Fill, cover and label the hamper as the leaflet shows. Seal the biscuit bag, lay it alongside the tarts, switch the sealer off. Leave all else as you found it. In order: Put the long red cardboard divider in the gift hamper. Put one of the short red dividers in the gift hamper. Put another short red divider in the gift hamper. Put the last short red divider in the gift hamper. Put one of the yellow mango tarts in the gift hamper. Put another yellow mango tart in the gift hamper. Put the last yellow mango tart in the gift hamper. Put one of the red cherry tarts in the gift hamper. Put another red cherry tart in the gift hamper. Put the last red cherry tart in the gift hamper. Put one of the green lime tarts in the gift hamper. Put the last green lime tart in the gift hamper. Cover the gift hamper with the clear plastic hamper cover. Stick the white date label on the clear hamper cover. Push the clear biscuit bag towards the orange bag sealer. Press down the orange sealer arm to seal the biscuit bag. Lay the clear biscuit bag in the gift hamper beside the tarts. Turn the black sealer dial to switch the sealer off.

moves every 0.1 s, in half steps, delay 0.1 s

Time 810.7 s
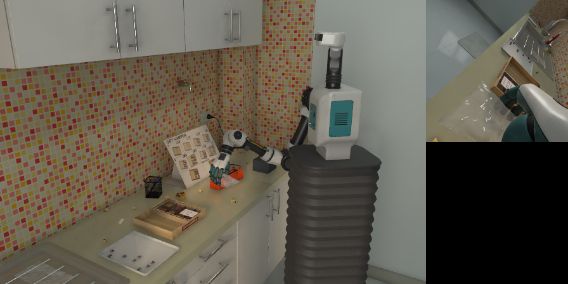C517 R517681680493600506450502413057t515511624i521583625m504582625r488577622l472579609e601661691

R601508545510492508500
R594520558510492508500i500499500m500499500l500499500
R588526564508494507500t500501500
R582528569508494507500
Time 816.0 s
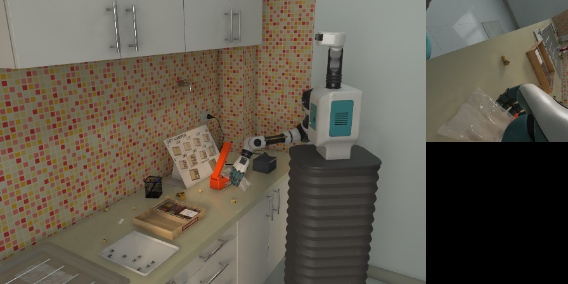C517 R536704729474595520464510407091t515494624i521601625m504600626r488597623l472595606e632639747

Rr500513497l500511495
Rt500497499r500506498l499506497
hold
hold
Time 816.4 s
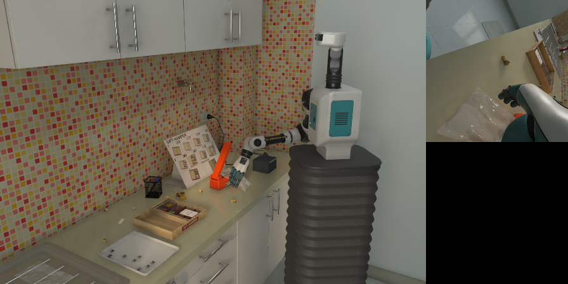C517 R536704729474595520464510407096t515485621i521608622m504609624r488610620l472606601e632639747

Rl500502499
hold
hold
R501492498l500499500
R501476498l500499500
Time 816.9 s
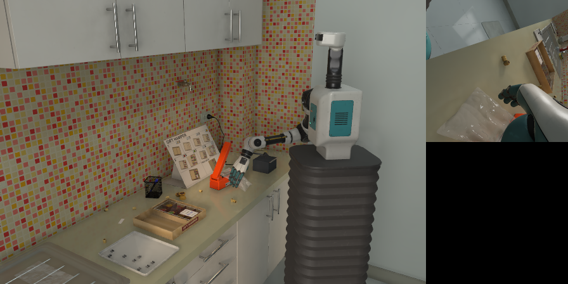C517 R536704729475595520464510407096t515485621i521608622m504609624r488610620l472608600e632639747

R498458499
R498442499
R499438497
R499446497
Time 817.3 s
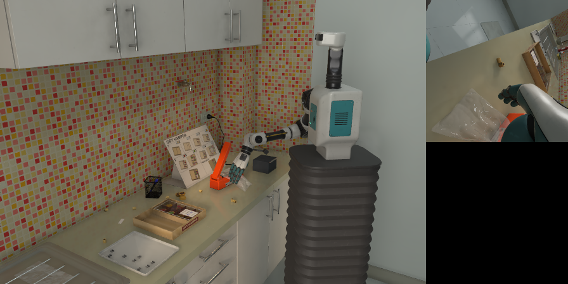C517 R536694730474594521464511407096t515485621i521608622m504609624r488610620l472607600e631629756

R499462496
R499480497
hold
hold
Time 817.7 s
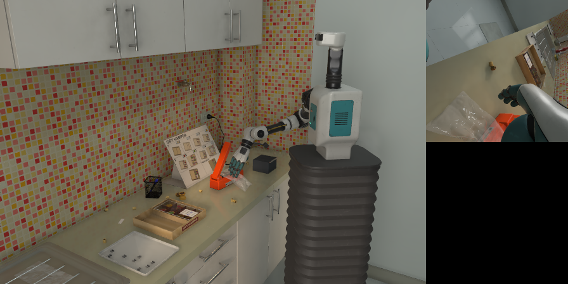C517 R536689729474595520464510407096t515485621i521608622m504609624r488610620l472607600e630622760

hold
R493484495501512498500t500504502i500498502m500496502r500495502l500496503
R484470490501524498500
R475456487503538497500i500495502m500496501r500496501
